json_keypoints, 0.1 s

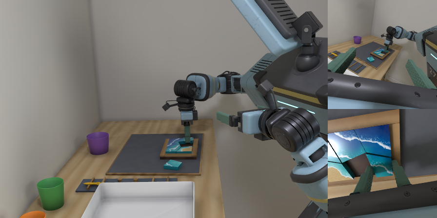R 345 -453 45, -1 -1 -100, -38 -93 1, 41. L 432 111 299, 0 -100 -7, -100 0 -2, 110. Base. Camera 930 927 567, -32 -91 -25, -94 35 -5
{"right": {"points": [345.7, -452.8, 165.3, 356.1, -425.1, 45.0, 333.1, -481.8, 45.6]}, "left": {"points": [432.3, 231.1, 307.1, 367.3, 111.5, 297.6, 497.3, 111.3, 299.8]}, "base": [0.0, 0.0, 0.000]}

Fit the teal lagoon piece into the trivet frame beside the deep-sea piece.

{"right": {"points": [344.3, -453.4, 162.3, 354.1, -427.5, 42.1, 332.5, -480.5, 42.5]}, "left": {"points": [432.2, 231.1, 307.1, 367.2, 111.5, 297.7, 497.2, 111.3, 299.8]}, "base": [-0.1, 0.2, 0.000]}
